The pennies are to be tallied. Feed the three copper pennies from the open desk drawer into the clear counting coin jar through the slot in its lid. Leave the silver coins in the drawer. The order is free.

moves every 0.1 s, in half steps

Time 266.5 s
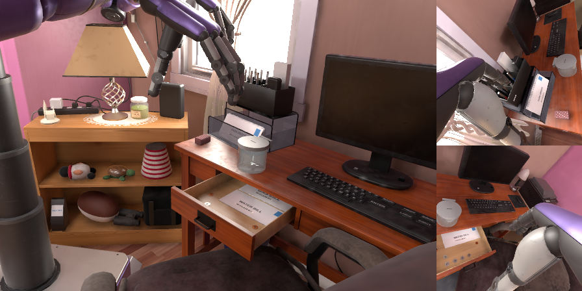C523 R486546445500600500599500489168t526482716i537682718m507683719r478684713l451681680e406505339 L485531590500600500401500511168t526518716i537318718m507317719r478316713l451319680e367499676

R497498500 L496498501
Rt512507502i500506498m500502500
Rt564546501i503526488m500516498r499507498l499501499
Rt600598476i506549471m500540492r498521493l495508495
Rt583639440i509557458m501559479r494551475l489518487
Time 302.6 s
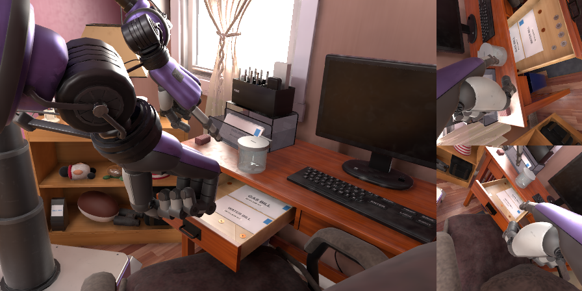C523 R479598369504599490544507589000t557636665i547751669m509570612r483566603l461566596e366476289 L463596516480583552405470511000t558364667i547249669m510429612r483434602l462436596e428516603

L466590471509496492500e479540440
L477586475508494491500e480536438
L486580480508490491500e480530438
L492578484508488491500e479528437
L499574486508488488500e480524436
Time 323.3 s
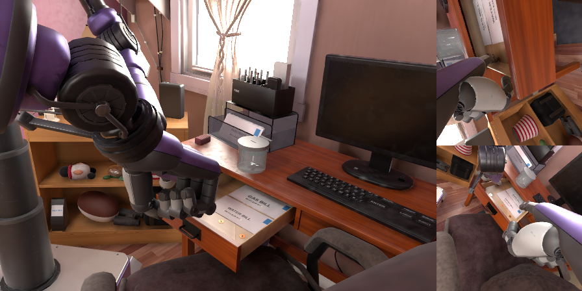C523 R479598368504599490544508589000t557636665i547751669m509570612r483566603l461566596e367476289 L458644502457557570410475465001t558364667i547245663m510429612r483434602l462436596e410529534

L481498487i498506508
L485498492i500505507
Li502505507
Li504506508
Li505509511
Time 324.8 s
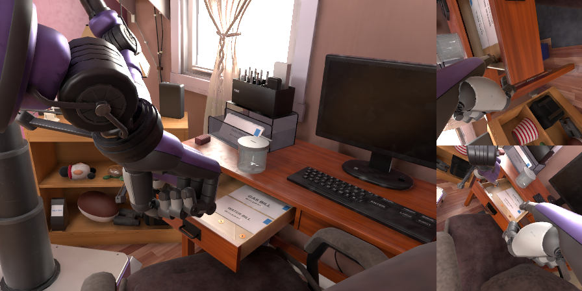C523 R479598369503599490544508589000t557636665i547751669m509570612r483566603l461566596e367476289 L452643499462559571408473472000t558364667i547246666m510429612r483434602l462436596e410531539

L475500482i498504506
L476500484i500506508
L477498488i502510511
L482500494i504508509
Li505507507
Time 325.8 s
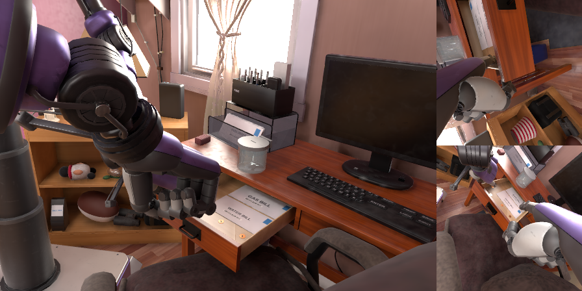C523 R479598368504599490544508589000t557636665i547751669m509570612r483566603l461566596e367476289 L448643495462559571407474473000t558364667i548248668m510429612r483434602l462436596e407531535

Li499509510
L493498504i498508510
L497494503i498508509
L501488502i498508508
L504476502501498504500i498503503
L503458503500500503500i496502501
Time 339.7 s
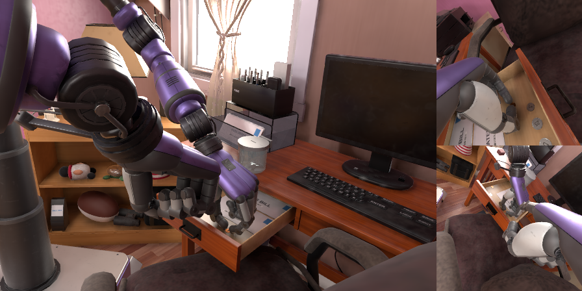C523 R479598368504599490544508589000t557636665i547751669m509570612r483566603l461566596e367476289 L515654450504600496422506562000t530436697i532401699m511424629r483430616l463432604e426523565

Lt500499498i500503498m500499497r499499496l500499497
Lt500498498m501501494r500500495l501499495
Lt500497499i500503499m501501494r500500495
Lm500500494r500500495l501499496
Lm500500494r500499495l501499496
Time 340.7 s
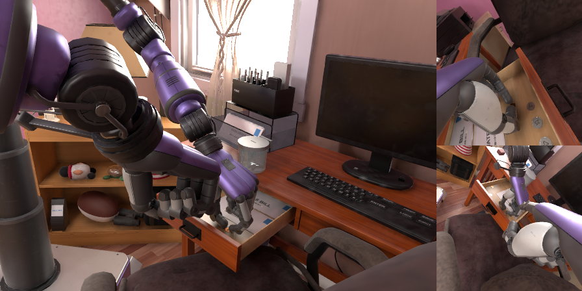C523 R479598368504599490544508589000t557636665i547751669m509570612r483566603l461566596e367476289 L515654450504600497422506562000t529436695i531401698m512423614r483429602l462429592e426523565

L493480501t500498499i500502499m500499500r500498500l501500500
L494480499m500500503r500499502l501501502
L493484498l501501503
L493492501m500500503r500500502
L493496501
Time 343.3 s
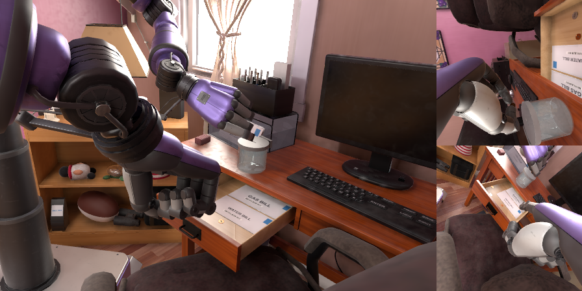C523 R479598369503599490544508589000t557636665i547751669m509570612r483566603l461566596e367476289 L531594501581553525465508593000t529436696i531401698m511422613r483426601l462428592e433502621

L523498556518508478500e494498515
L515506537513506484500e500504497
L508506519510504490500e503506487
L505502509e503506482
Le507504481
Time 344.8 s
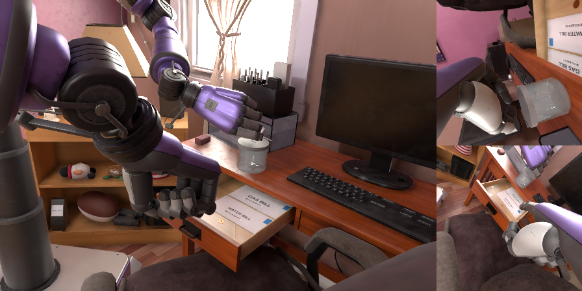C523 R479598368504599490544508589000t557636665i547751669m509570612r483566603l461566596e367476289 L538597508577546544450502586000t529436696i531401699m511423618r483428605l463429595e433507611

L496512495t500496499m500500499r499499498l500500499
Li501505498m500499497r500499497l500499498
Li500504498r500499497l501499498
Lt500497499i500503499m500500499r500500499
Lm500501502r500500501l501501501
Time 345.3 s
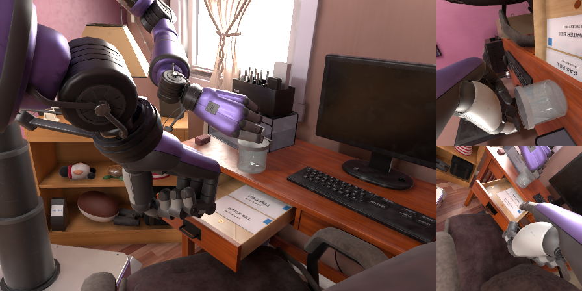C523 R479598368504599490544508589000t557636665i547751669m509570612r483566603l461566596e367476289 L537599507576547545447503585000t529436696i531402698m511422615r483427602l462428593e433509609

Lm500501503r500501502l501501502
Lr500500502l501501502
hold
L500498500
hold
hold
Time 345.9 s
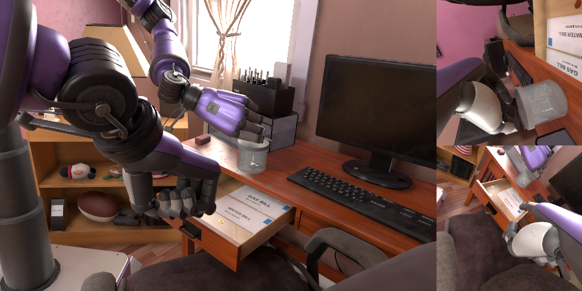C523 R479598368504599490544508589000t557636665i547751669m509570612r483566603l461566596e367476289 L538599507576547545447503585000t529436696i531401699m511424618r483427605l463430595e433508609

hold
L495500507
L492504512
L490506516
L492504515
L495502509
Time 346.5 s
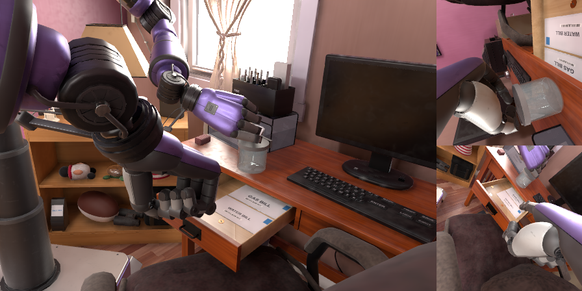C523 R479598369504599490544508589000t557636665i547751669m509570612r483566603l461566596e367476289 L536600510576547545448503585000t529436696i531401699m511424618r483427605l463430595e432509612

hold
hold
hold
L497502500
L500504500
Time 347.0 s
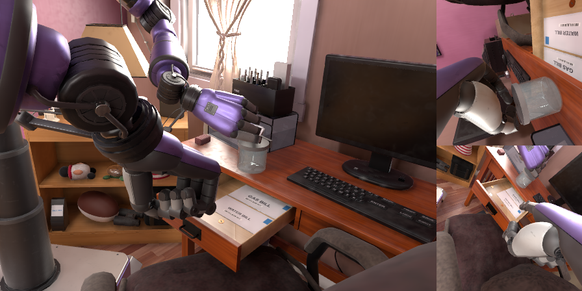C523 R479598368504599490544508589000t557636665i547751669m509570612r483566603l461566596e367476289 L536600510576547545448503585000t529436696i531401699m511424618r483427605l463430595e431509612

L499504498
L497502500
L496502501
L496502501
hold
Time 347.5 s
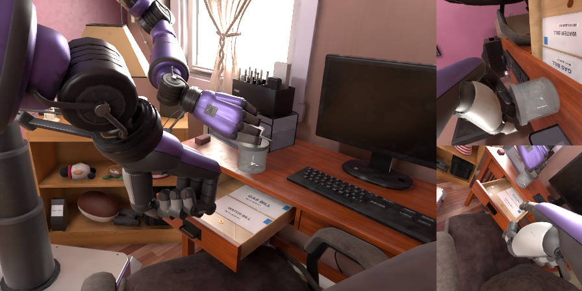C523 R479598368504599490544508589000t557636665i547751669m509570612r483566603l461566596e367476289 L536602510576547545447503585000t529436696i531401699m511424618r483427605l463430595e431510611

hold
hold
Lt500499499i500502499
Lt501500500i500501500l500500501
Lt500502500i500498500l500500501
Lt500503500i500497500l501500500
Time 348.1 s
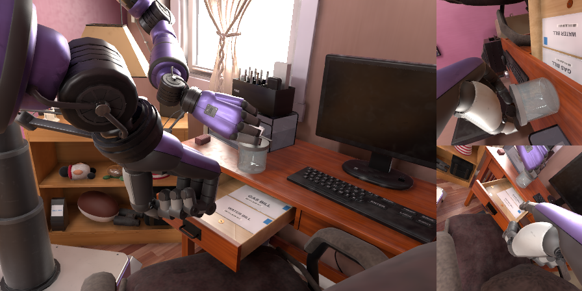C523 R479598368504599490544508589000t557636665i547751669m509570612r483566603l461566596e367476289 L536602510576547545448503585000t529436696i531401699m511424618r483427605l462430596e431510611

Lt500506500i499493500m500500503r500501503l501501502
Lt500504500m500502506l501502504
Li499497499m500502506r500501503l501501506
Lm500501506r500500504l501501504
Ll500500503
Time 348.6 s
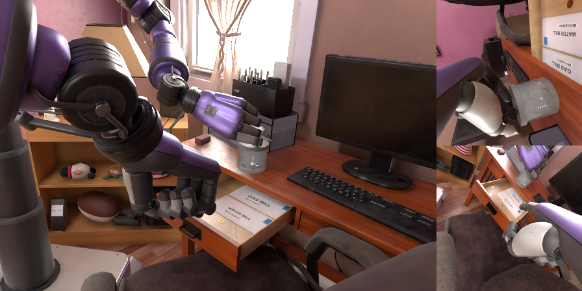C523 R479598368504599490544508589000t557636665i547751669m509570612r483566603l461566596e367476289 L536602510576547545448503585006t529442696i530394698m511426624r483428609l463431601e431510611

Lm499499504r499500504l500500503
L497496500r499500503
Lm500498503r500501503
Li500501500r500501502
Lr500501502
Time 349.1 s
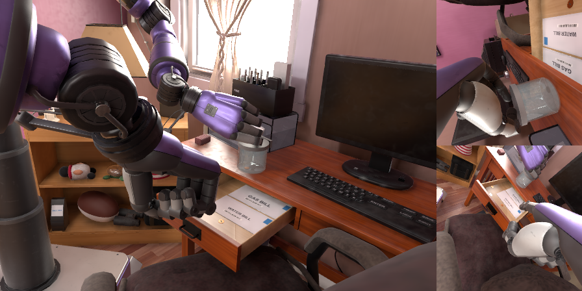C523 R479598368504599490544508589000t557636665i547751669m509570612r483566603l461566596e367476289 L536602510576547545448503585007t529442696i530394698m511424629r483429615l462431604e431510611

L498494501
L498488501
L497480500
L497472500e515488490
L497474500
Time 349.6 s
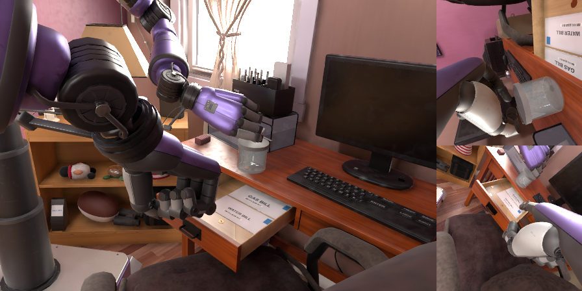C523 R479598368503599490544508589000t557636665i547751669m509570612r483566603l461566596e367476289 L536598510576547545448503585007t529442696i530394698m511424630r482430616l462431604e432508613

L499486498
hold
Li501501500m499500500
hold
L495496497498500501500
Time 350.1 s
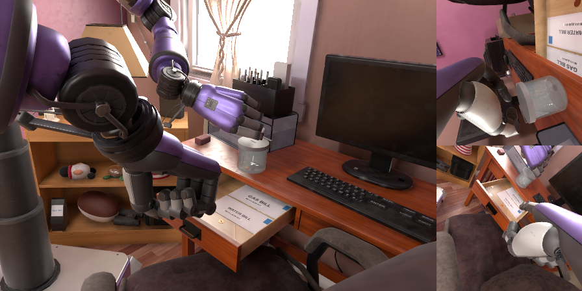C523 R479598368504599490544508589000t557636665i547751669m509570612r483566603l461566596e367476289 L536596510576547545448503585007t529442696i531394698m511424630r482430616l462431604e432507613

L490496490495498504500
L481494480492496509500
L466494466486494514500
L459494454483494520500e508502475
L458502449478492523500e510504471
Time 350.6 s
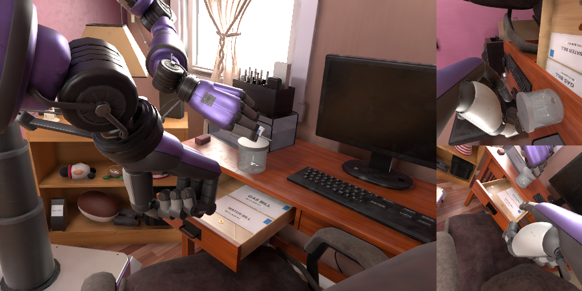C523 R479598368503599490544508589000t557636665i547751669m509570612r483566603l461566596e367476289 L529597503568560542444505583006t529442696i531395698m511424630r482430616l462431604e432508612

L462514448476490525500e506510466
L468532449476492525500e502516462
L475546448476492525500i499500500
L478554448475492526500
L481558448474492524500
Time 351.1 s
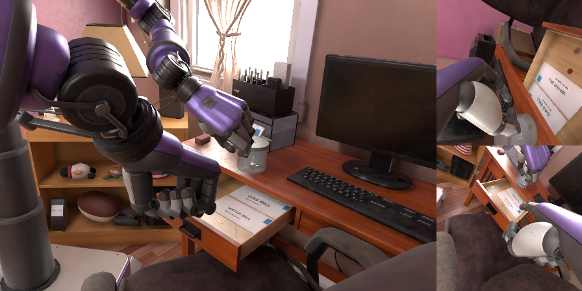C523 R479598368504599490544508589000t557636665i547751669m509570612r483566603l461566596e367476289 L520608488546583532435507575006t529442696i531394698m511424630r482430616l462431604e432512604

L482558450474494522500
L480560451474494522500i501500500e494518461
L483560452472492523500m499500500e495516460
L483560452472492523500e493520457
L482562453472492523500e490520456
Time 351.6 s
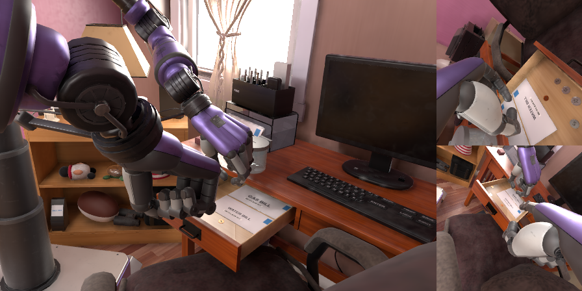C523 R479598368504599490544508589000t557636665i547751669m509570612r483566603l461566596e367476289 L514627472521597515427505568006t529442696i532394698m510424630r482430616l462431604e430517594

L483558454473494520500
L487550462476494518500
L488536473481494511500
L493522485487496506500
L494510492491498502500
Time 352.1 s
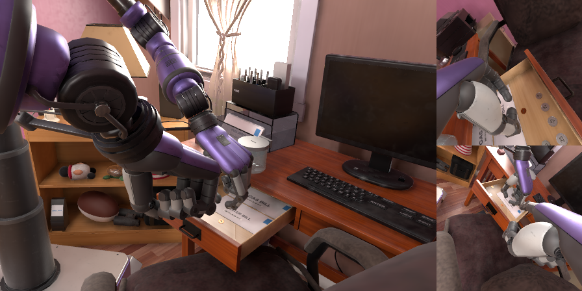C523 R479598368504599490544508589000t557636665i547751669m509570612r483566603l461566596e367476289 L510639462504600500423503563006t529442696i532394698m510424630r482430616l462431604e428521586

L496502498496498498500
hold
hold
hold
hold
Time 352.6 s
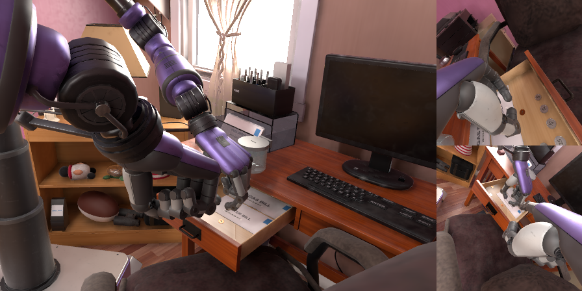C523 R479598368504599490544508589000t557636665i547751669m509570612r483566603l461566596e367476289 L510640461504600497422505563006t529442696i532394698m510424630r482430616l462431604e427522586

hold
L496502501
hold
hold
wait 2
L494512499
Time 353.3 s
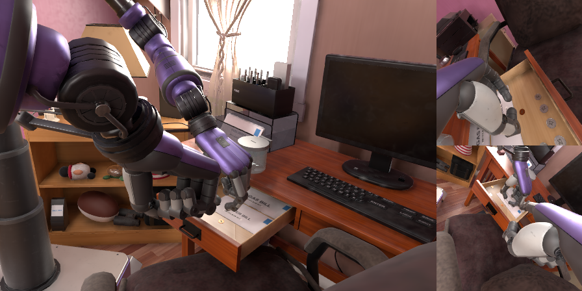C523 R479598368504599490544508589000t557636665i547751669m509570612r483566603l461566596e367476289 L510641461504600497422505563006t529442696i532394698m510424630r482430616l462431604e426522586

L496528498
L496544498
L497550500
L493546501e497506453
L494532502
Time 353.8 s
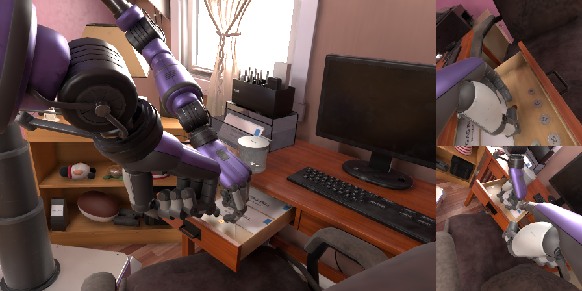C523 R479598368504599490544508589000t557636665i547751669m509570612r483566603l461566596e367476289 L509652461503600498422504563006t529442696i532394698m510424630r482430616l462431604e425525579

L497516500
L494510499
Lt501500500
Lt501500500
hold
Li499499500
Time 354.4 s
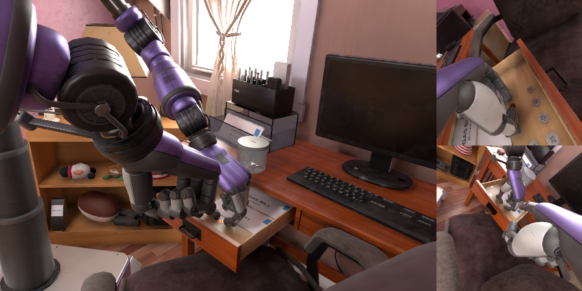C523 R479598368504599490544508589000t557636665i547751669m509570612r483566603l461566596e367476289 L510654460504600497422505563006t529442696i532395698m510424630r482430616l462431604e424526578

Lt501496500i500504500
Lt501495500
Lt500496500i500504500
Lt500497500i500504500
Li500504500
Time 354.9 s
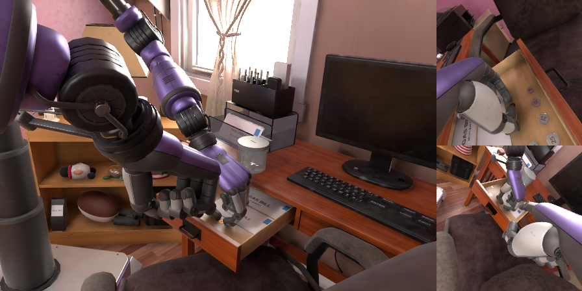C523 R479598368504599490544508589000t557636665i547751669m509570612r483566603l461566596e367476289 L510654460504600497422505563000t529436695i532399698m510424629r482430616l462431604e424526578

Lt500498500i499504500m501500501
Lt500497500i499504500
Lt500501500i499500500
Lt501499499i500501499m500499499r500500499l501500499
Lt501498499i501503499m500500495r500500495l501499495
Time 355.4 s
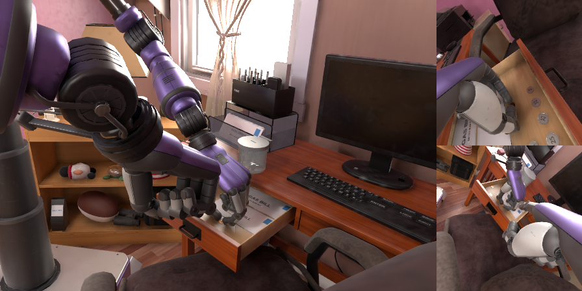C523 R479598368504599490544508589000t557636665i547751669m509570612r483566603l461566596e367476289 L510654460504600497422505563000t529436695i531400697m511424629r483430615l463431604e423526578

Li500503499m500501494
Lm500500494r500500495l501499496
Lt500497499m500500494r500499495l501499496
Lm500500494r500499495l501499496
Lm500500495r500499495l500499496
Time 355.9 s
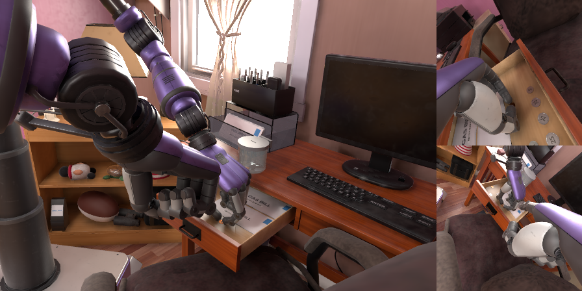C523 R479598368504599490544508589000t557636665i547751669m509570612r483566603l461566596e367476289 L510654460504600497422505563000t529436695i531400697m511424618r483429606l463429596e423526578

Lm500499495r500499495l500499496
L495500504
L495496504m500498497r499498497l500499497
L494488502
L494480499t500498500i500502500m500499500r499498499l501500500
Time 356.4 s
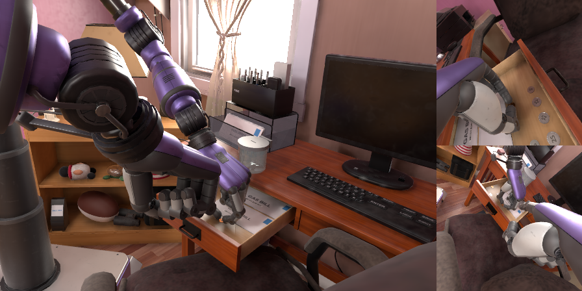C523 R479598368503599490544508589000t557636665i547751669m509570612r483566603l461566596e367476289 L510653461504600497422505562000t529436695i531400697m511422613r482427601l462428591e423526579

L494478499t500499500m500501503r500499502l501501502
L494482499t500498499r500500503l501501503
Li501503499
Lt501497499i501504498r500500499l501500500
L496500501m500499499
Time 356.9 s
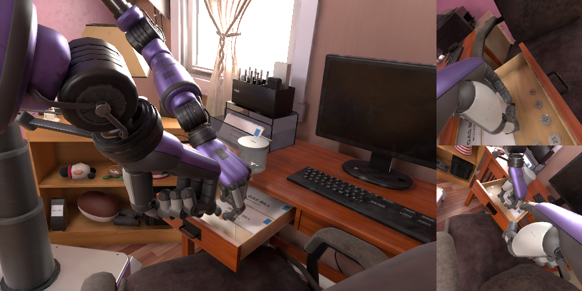C523 R479598368504599490544508589000t557636665i547751669m509570612r483566603l461566596e367476289 L510650460504600497422505563000t529436695i531401698m511423616r483427603l462429594e424525581

Lt500498500i500503499m500500501r500500499l501500500
L496496501m500500502r500500501l501501501
L496486501503502497500t500498499r500500502l501501502
L494468499506502492500m500500502
L491442495511504488500
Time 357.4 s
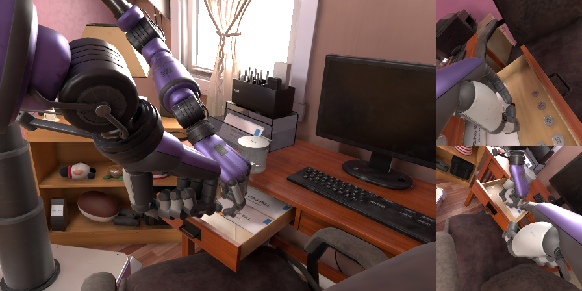C523 R479598368503599490544508589000t557636665i547751669m509570612r483566603l461566596e367476289 L510645461508600500423507563000t529436696i531401698m512423618r483427605l463430595e424525583

L488422495517506483500e523480496
L493410501522508479500
L499410511526510478500t501497499i501504498m500500499
L509418529527510480500m500499498r499500498l500499499
L518424547527510480500m500499497r499499497l500499498e537460511
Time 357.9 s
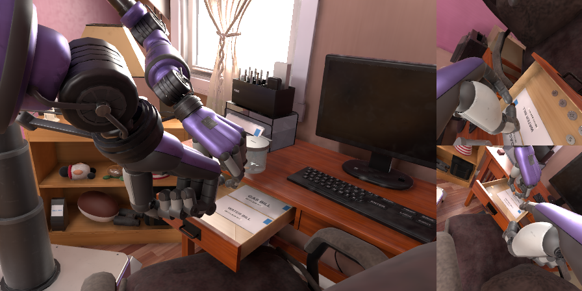C523 R479598368503599490544508589000t557636665i547751669m509570612r483566603l461566596e367476289 L512621466531593517429511570000t529436696i531401698m512423617r482427604l462429594e427521590

L527434564527510480500t500496499m500499497r500499497l500499497e536456522
L530438571526508478500m500500497r500499497e532460526
L534446578526508478500e526464528
L536452582526508478500e520466527
L540458583528506477500e517470527
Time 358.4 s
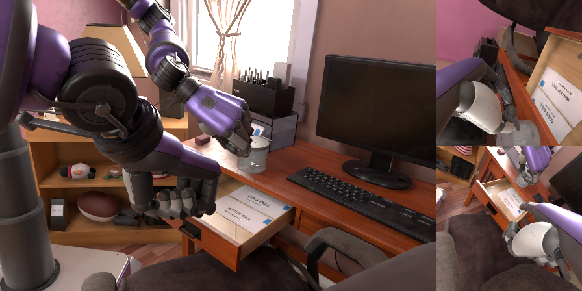C523 R479598368503599490544508589000t557636665i547751669m509570612r483566603l461566596e367476289 L522605485551580531437510577000t529436696i531401698m512423613r483426601l462428592e432512603

L542466585528508477500e513474525
L542476585528508477500e509478524
L539482579526506476500e506484516
L531496563525506477500e503496503
L521508545522506479500e501506489
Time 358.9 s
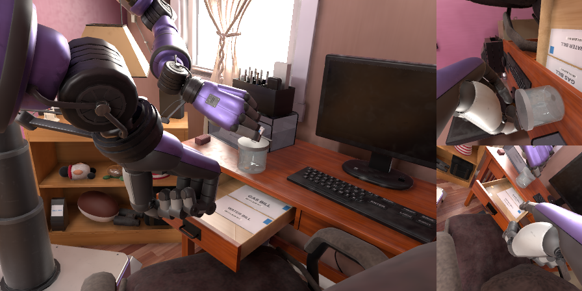C523 R479598369504599490544508589000t557636665i547751669m509570612r483566603l461566596e367476289 L535598508571556543446505584000t529436696i531401698m512423613r483426601l462428592e433507613

L509514524516504484500e501510479
L502512509510502490500
L498506501
hold
hold
